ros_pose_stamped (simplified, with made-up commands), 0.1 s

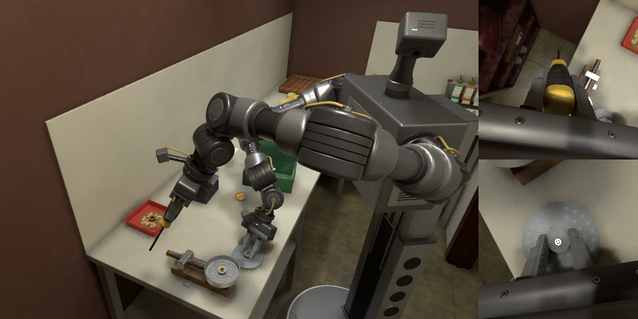R 442 27 28, 39 32 -86, 64 -77 0, 29. L 658 194 369, 46 -5 -89, -31 -94 -11, 29. Base. Camera 591 825 908, -11 -84 -53, -99 12 3
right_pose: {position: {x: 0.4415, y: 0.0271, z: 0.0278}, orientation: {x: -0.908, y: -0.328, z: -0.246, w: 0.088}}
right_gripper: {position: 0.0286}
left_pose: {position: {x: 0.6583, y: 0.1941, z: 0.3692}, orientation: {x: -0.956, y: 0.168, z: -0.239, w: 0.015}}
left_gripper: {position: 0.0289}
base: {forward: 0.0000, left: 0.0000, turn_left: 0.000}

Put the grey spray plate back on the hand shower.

right_pose: {position: {x: 0.4414, y: 0.0273, z: 0.0322}, orientation: {x: -0.908, y: -0.328, z: -0.246, w: 0.089}}
right_gripper: {position: 0.0002}
left_pose: {position: {x: 0.6584, y: 0.1941, z: 0.3694}, orientation: {x: -0.956, y: 0.168, z: -0.239, w: 0.014}}
left_gripper: {position: 0.0002}
